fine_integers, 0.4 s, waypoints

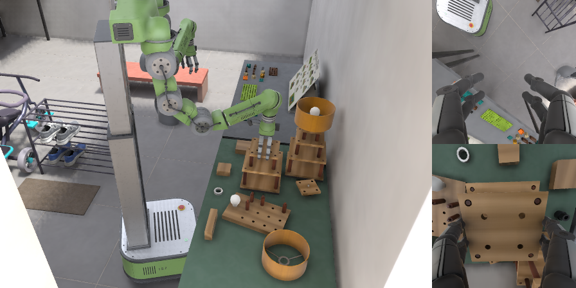R 523 -204 196, -1 0 -100, 37 93 0, 126, tips 18 -72 147, 18 70 147, -18 70 147, -18 -72 147. L 266 541 265, 0 0 -100, -37 93 0, 69, tips 18 43 147, 18 -43 147, -18 -43 146, -18 43 147. Base. Camera 48 -1525 1228, 15 79 -59, 98 -18 1
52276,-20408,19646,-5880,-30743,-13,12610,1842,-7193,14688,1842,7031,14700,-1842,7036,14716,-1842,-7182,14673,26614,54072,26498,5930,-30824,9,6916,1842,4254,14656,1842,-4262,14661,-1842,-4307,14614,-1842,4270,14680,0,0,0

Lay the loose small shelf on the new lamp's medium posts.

52241,-20391,19681,-5884,-30742,6,12610,1842,-7522,14648,1842,7309,14742,-1842,7318,14757,-1842,-7426,14644,26643,54073,26496,5929,-30824,2,6977,1842,4258,14654,1842,-4303,14588,-1842,-4313,14607,-1842,4207,14605,4,-4,5
